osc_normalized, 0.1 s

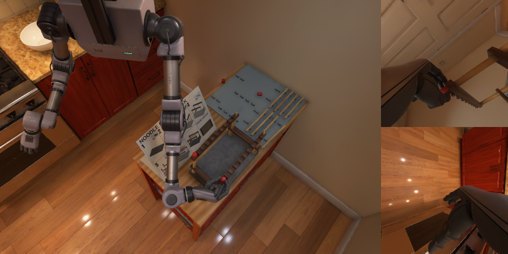R 301 -493 45, -40 -46 -79, 91 -8 -41, 96, tips 15 -12 123, 26 105 124, 5 106 125, -16 106 122, -40 102 103. L 452 491 223, -81 58 2, -58 -81 0, 15, tips 12 -32 124, 22 -61 125, 5 -62 125, -12 -43 56, -28 -40 50. Base. Camera 786 396 1204, -50 -6 -86, -13 99 0

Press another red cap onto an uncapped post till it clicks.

[0.000, 0.000, 0.000, 0.000, 0.000, 0.000, -1.00, 0.000, 0.000, 0.000, 0.000, 0.000, 0.000, 0.000, 0.000, 0.000, 0.000, 0.000, 0.000, 0.000, 0.000, 0.000, -0.003, -0.004, 0.003, 0.000, 0.000, 0.000, 0.99, -0.006, -0.002, 0.002, 0.000, 0.000, 0.000, 0.000, -0.007, 0.007, 0.000, 0.000, 0.000, 0.000, 0.000, 0.000, 0.000, 0.000, 0.000]
